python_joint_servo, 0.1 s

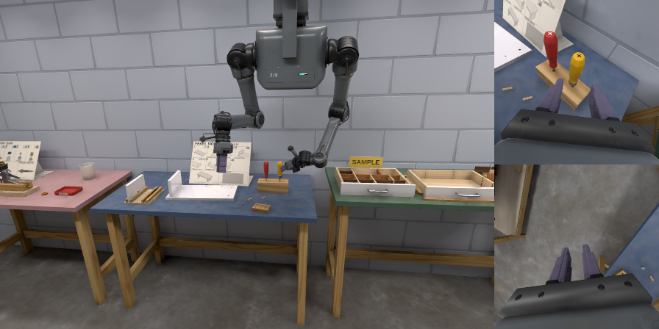R joints -23 -10 20 127 -45 -83 -105, 337 -278 324, 31 -1 -95, -75 -62 -24, 24. L joints -36 2 -21 77 -76 -52 119, -139 -28 173, -67 -52 -53, -61 79 1, 50. Torso joints 759. Base. Camera 1477 96 748, -92 -21 -32, -21 98 -4
right.servo_j([-0.394, -0.168, 0.347, 2.209, -0.790, -1.443, -1.825])
right.gripper.move(0.024)
left.servo_j([-0.624, 0.039, -0.360, 1.346, -1.327, -0.907, 2.084])
left.gripper.move(0.050)
torso.move(0.759)
base.move(0.000, 0.000, 0.000)

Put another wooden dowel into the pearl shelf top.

right.servo_j([-0.487, -0.194, 0.379, 2.186, -0.843, -1.403, -1.871])
left.servo_j([-0.624, 0.040, -0.360, 1.347, -1.327, -0.906, 2.083])
